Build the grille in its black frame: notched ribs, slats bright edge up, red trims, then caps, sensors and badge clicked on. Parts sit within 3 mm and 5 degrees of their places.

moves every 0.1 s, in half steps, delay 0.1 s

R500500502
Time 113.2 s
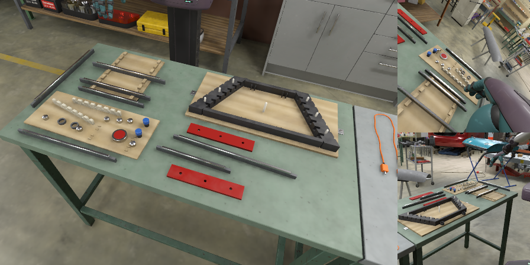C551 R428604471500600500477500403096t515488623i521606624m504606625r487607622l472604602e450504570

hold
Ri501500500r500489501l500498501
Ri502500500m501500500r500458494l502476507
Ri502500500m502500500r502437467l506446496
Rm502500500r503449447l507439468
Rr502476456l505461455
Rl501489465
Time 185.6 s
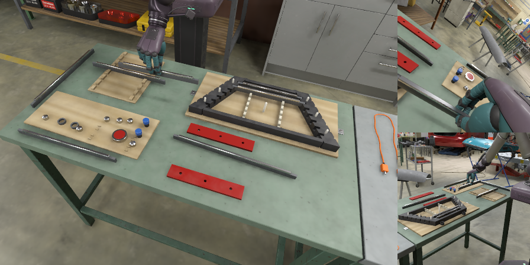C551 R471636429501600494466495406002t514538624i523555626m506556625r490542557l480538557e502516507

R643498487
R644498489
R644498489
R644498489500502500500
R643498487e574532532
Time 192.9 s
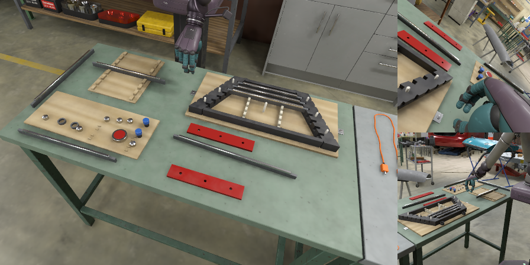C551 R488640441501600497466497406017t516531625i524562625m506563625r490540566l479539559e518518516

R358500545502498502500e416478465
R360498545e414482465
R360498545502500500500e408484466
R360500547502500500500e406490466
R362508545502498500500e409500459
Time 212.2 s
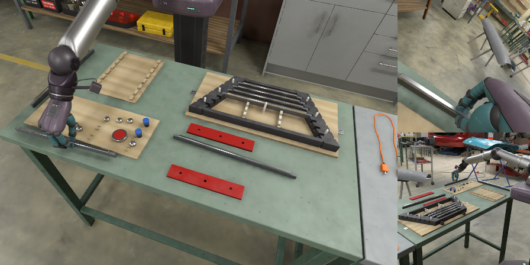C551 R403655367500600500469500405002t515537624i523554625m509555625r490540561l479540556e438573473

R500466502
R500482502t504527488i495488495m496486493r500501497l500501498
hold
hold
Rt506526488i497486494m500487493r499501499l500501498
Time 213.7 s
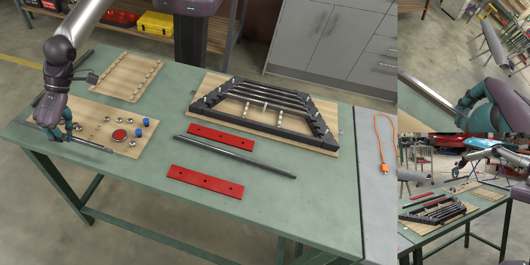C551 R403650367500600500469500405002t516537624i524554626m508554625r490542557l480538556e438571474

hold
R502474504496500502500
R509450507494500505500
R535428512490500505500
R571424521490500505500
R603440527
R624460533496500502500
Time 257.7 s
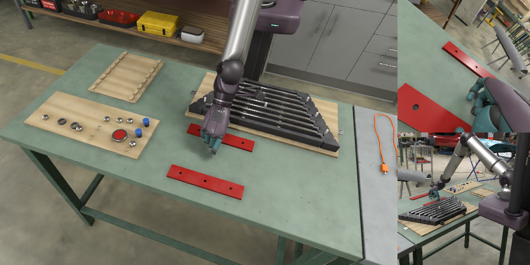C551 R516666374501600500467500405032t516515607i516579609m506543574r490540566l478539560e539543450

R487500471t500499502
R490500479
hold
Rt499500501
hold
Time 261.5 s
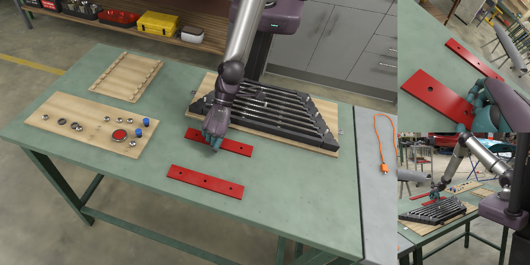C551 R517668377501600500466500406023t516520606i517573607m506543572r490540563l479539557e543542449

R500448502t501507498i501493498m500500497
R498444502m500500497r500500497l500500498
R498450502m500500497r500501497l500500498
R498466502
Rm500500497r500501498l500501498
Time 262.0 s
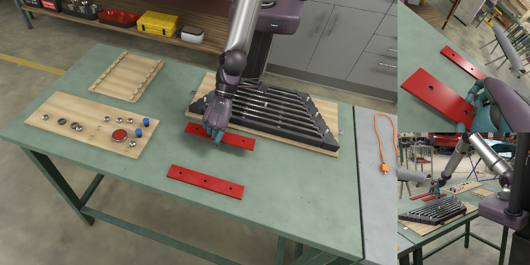C551 R517658377501600500466500406023t517520606i517573608m506544567r490541559l479539553e540535455

hold
hold
R500474502500500502500m500501498r499501499l500501499
R501452506502498502500
R502430522502486502500
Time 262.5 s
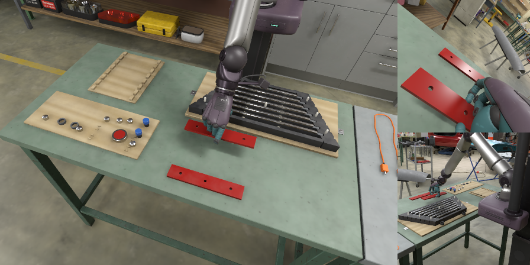C551 R517655377500600500466500406023t517520606i517573608m506544564r490542557l478541551e540533457

R503424544502474502500m500501499r500501499l500501500
R503438562502462502500
R504458572502456502500
R504478576500452500500
R504488578500450500500
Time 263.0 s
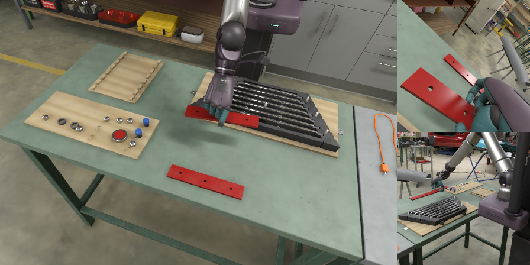C551 R518644387498600502487502401024t517521606i517573608m506545562r490543556l478542551e521526475

R504494580500450500500
R504496580500450498500e362558619
R504496580498450498500e366576623
R502496578498450498500e376586624
R504496578498450498500e396592618
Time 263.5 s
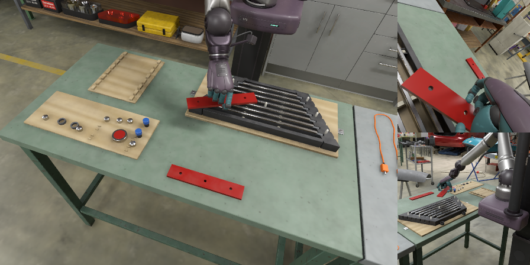C551 R518643403498600502522502402024t517521606i517573608m506545562r490543556l478542551e495536497

R504496578500450498500e413594610
R504498578500450498500
R504502578500450498500
R506512578500450498500
R506524572500454500500
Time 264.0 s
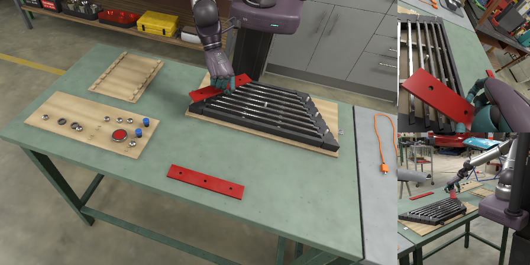C551 R519643419497600500555502416024t517521606i517573608m506545562r490543556l478542551e481553518

R506538556500466500500
R504544536500478500500
R502534518
R503518508
hold
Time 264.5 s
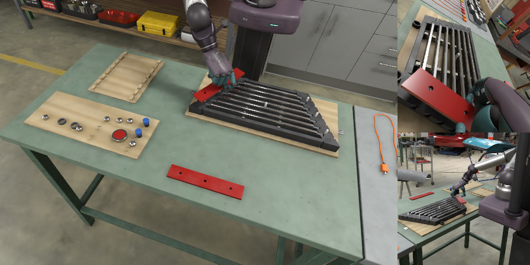C551 R519650427498600500570501429024t517521606i517573608m506545562r490543556l478542551e477563523

hold
R502500502
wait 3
R502502502
R502508504
R502512504
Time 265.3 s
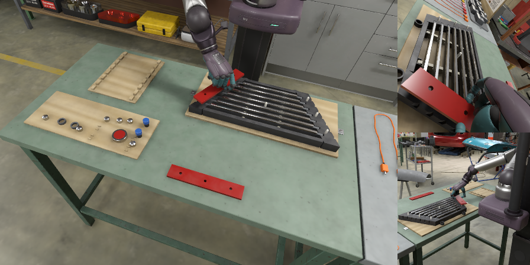C551 R519651428498600500570501429024t517521606i517573608m506545562r490543556l478542551e477563522

R502512504498500500500
R502512502
R502512502
R502514502
R500514502
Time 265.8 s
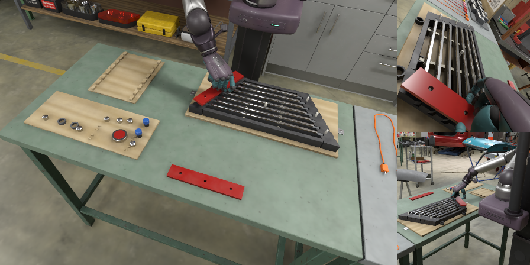C551 R519654428498600499570501429024t517521606i517573608m506545562r490543556l478542551e477564522

R500514502
R500514502
R502510502
hold
hold
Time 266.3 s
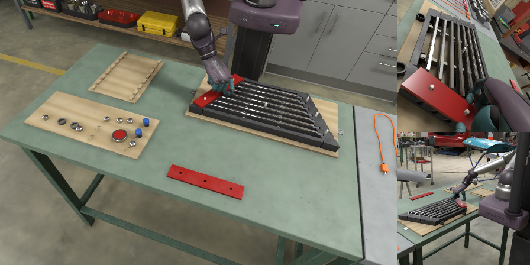C551 R519657428498600499570501429024t517521606i517573608m506545562r490543556l478542551e477566521

hold
hold
hold
R502498500
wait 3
Rt500506499
Rt500503499i500497499
Rt500499500i500501500
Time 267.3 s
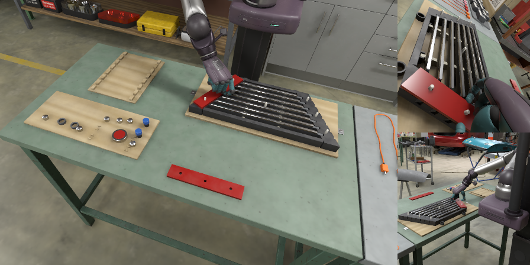C551 R519657428498600499570501429024t517520607i517573608m506545562r490543556l478542551e477566521

Rt500497500i500503500
Rt498496501i500504500
Rt498494502i499505502m500499504r500498502l500499501
Rt499496501i499504501m500499506r500498506l501498505
Rt500498501i499502501r500500505l500499503
Rm500500506r500500503l501499506
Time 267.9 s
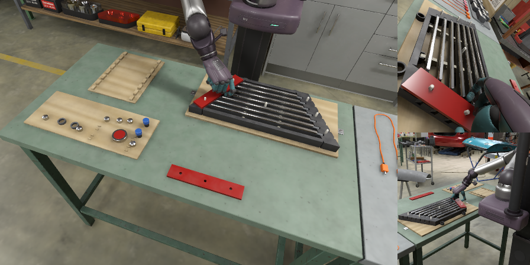C551 R519657428498600499570501429033t516514608i516579609m506544567r490541560l478540554e477566521

R502484502m500500505r500500502
R502460502m500499505r500500502l501499504e505484512
R499434486500506500500r500500502e509468507
R494416466500514500500r500500502e515454492
R489420433500524500500r500500502
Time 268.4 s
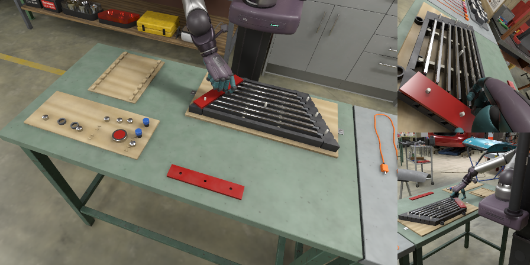C551 R519650426498600499569501427032t516514608i516579609m506543574r490541564l479539559e478561522

R486440405500534498500r500500502
R484462385500542498500
R483480375500546498500r500499501
R480490371498546500500e538460387
R480494371498546500500
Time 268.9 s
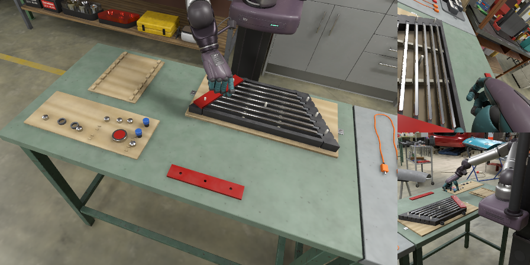C551 R516641406499600500548501412032t516514608i516579609m506543574r490540566l479539559e484551504

R480496371498548500500
R480498369498548500500
R478498370498548500500
R478498370498548500500e572494384
R478498372498548502500e574506386
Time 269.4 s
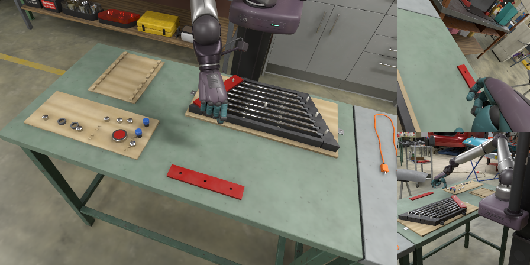C551 R512641379500600501516501401032t516514608i516579609m506543574r490540566l479539559e496547480

R478498372498548502500e577518387
R478504372498548502500
R478512372498546500500
R482532383498542500500
R484556403498536502500
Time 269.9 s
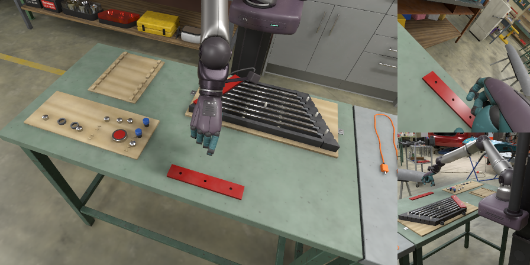C551 R507642351501600501483501402032t516514608i516579609m506543574r490540566l479539559e511554458

R489566435500526502500
R492566465
R495548488
R496530500
R498512502
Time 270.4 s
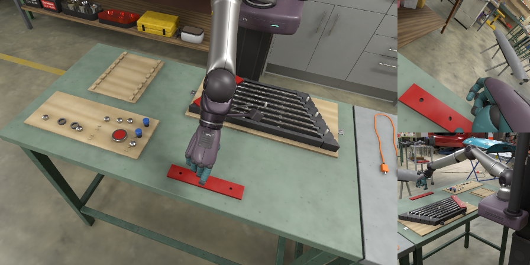C551 R506653340501600501469501405032t516514608i516579609m506543574r490540566l479539559e518566449

hold
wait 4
R498498504
hold
hold
hold
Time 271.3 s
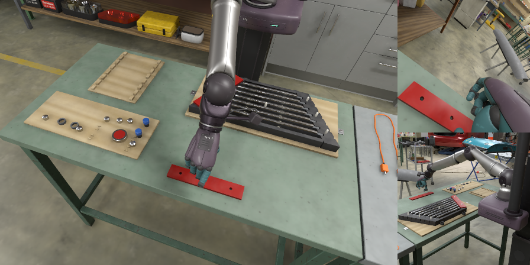C551 R505654340500600501469501405032t516514608i516579609m506543574r490540566l479539559e518566449

R500516502
R500536502
R502554502498500500500
R502562502
R502556502
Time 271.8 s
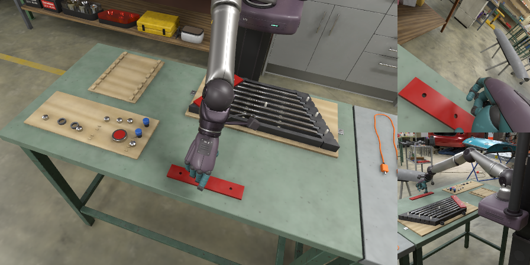C551 R506662340500600500469500405032t516514608i516579609m506543574r490540566l479539559e518571447

R500544504
R500526502
hold
hold
hold
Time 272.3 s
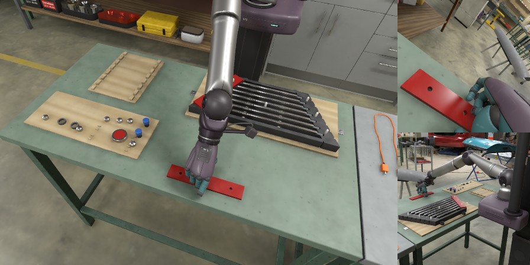C551 R506667340500600500469500405032t516514608i516579609m506543574r490540566l479539559e519574446

Rt501504498i501495498
R502502504t501505498
Ri501496499
Rt500505499i500495500
Rt500504500
Rt500499500i500499500
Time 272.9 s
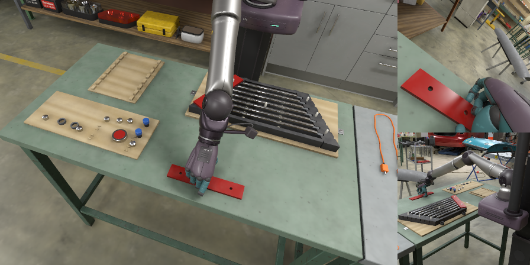C551 R506668340500600500469500405024t516520606i516574608m506543574r490540566l479539559e519574446

R500500502t500501500i500498499r500500499
R500498502t500504499i501496498m500500497r500500497l500500498
R500490502t500506498i501495498
R500476502m500500497r500500497l501500497
R500458502t501506499i501494499m500500497r500500497
R500446502i501493499m500500497r500500497l501501497e491476511
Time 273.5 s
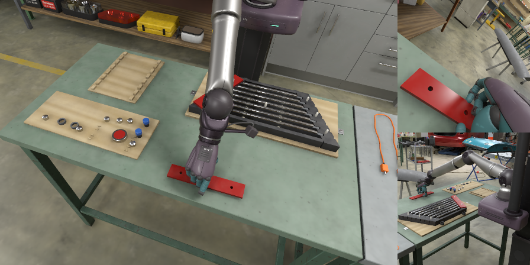C551 R506665340500600500469500405023t516520606i517573607m506543570r490540562l479539556e519572446

R500446502m500500497r500500497e491478509
R500452502m500500497r500500497l500500498
R498468504t500506498m500500497r500501497l500500498
hold
Rm500500497l500501498
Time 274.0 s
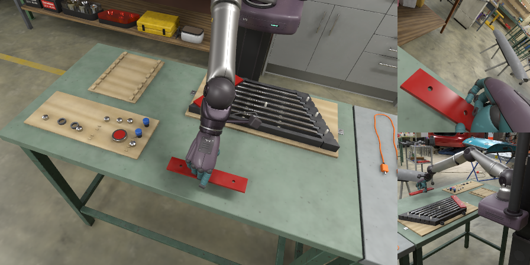C551 R506657340500600500469500405023t517520606i517573608m506543565r490541558l479540553e517568448

R500496502
Rm500501498r499501499
hold
Rm500501499r500501499l500501499
R500494502
R500476502
R505452506500502500500r499501499
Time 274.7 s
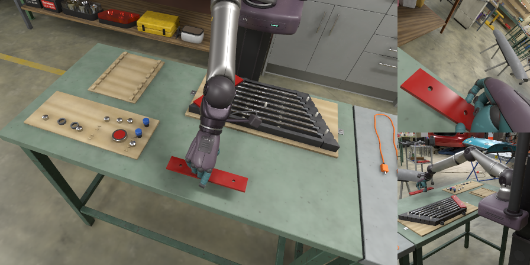C551 R506657340500600500469500405023t517520606i517573608m506545562r490542556l478541551e517567448

R526432519502508500500
R554424536502518500500
R586436553502528500500
R603456565500534500500
R612476573500538500500
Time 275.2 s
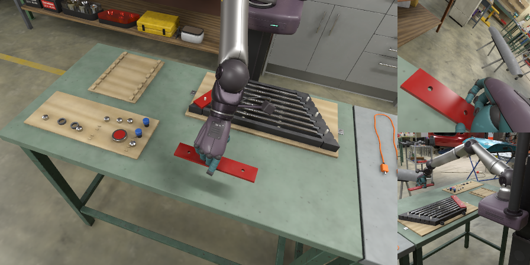C551 R515644346500600500459501409023t517520606i517573608m506545562r489543556l478542551e528548451

R614488574500540500500e621420505
R617494576500542500500e619436507
R617496578500542500500
R619498578500542500500
R619498576502542500500
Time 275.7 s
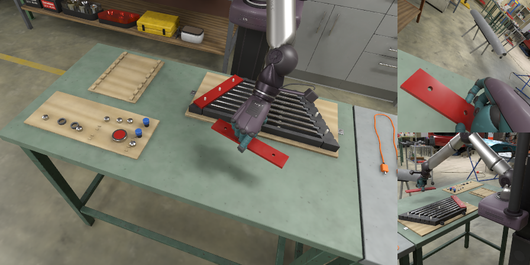C551 R539642361501600500435500424023t517520606i517573608m506545562r489543556l478542551e552533453

R621498576502540500500
R621498576502540500500
R619498578502540502500e578490514
R621498578502542502500e572496513
R621500576502540500500
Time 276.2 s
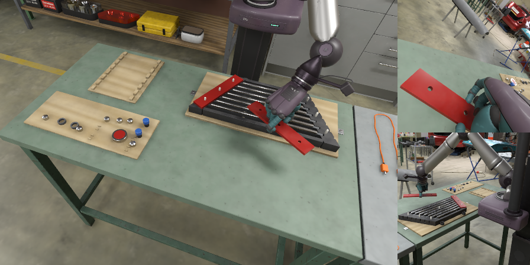C551 R564642376501600500416500446023t517520606i517573608m506545562r489543556l478542551e570529457

R623500575502540500500
R621502578502540500500
R621506578502540500500
R614518574502538500500
R604528567500536500500
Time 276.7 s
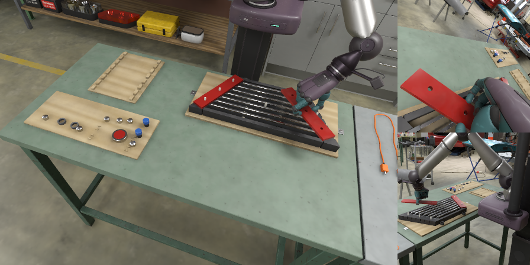C551 R588643392501600500404501472023t517520606i517573608m506545562r489543556l478542551e584531460

R576540550500526500500e547538485
R548544533502516500500
R522534516502508500500
hold
hold
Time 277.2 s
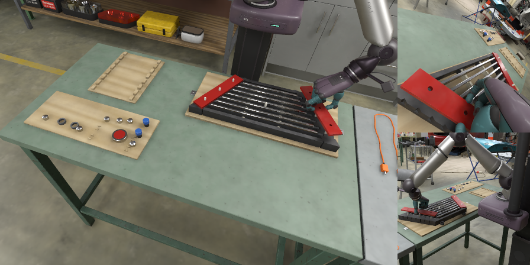C551 R601650400500600500401500487023t517520606i517573608m506545562r489543556l478542551e591537457

hold
hold
R500500502
R500506502
R500510504
R498512504498500500500
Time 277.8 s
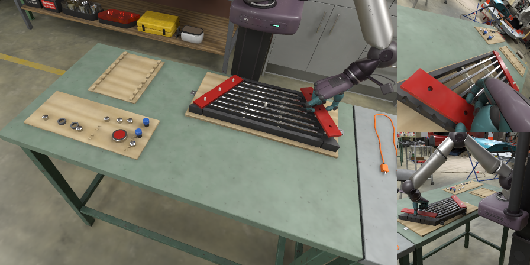C551 R601651400500600501401500487023t517520606i517573608m506545562r489543556l478542551e591537457

R498512504
R498512502
R498512502
R498514502
R498514502
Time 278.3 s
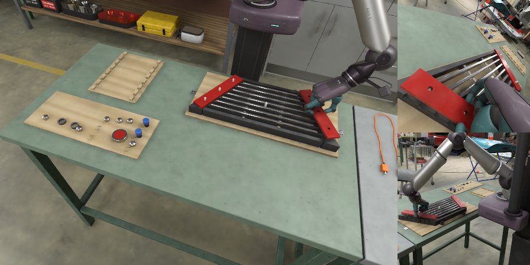C551 R601654400500600500401500487023t517520606i517573608m506545562r489543556l478542551e592539456

R500514502
R500512502
hold
R498504504
hold
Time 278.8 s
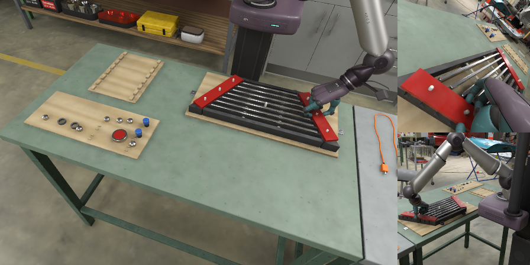C551 R601657400500600500401500487023t517520606i517573608m506545562r489543556l478542551e593540455

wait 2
Rt500505499i500494498
Rt500502499i500497499
Rt500499500i500501500
Rt498497500i500503500
Rt499495501i500504500
Rt499494502i499506501m500499504r500500503l500499503
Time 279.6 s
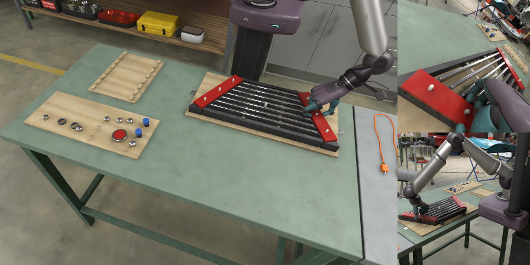C551 R601657400500600500401500487026t516518607i516575608m506545562r489543556l478542551e593540455

Rt500496501i499504501m500499506r500499503
Rt500499501m500500506r500498507l501498506
Rm500500506r500499504l500499504
R500484502m500500506l500500503
R498464502r500500502l500500502
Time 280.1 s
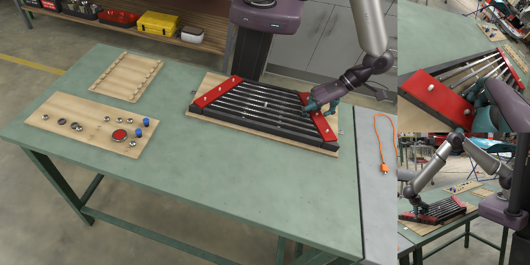C551 R601657400500600500401500487032t516514608i516580609m506544570r490541562l478540557e593540455

R498440502
R498424502m500500501r500500502
R498426502r500500502l501500501
R500436502l501500501
R498458502
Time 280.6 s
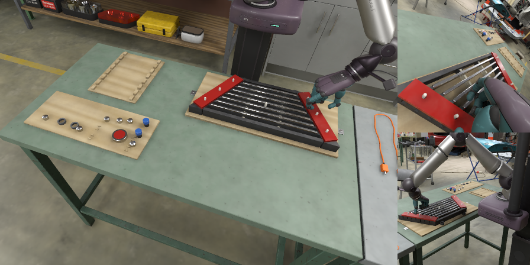C551 R601645400500600500401500487032t516514608i516580609m506544574r490541565l478539559e590533460

Rr500499501
R498490502
hold
hold
hold
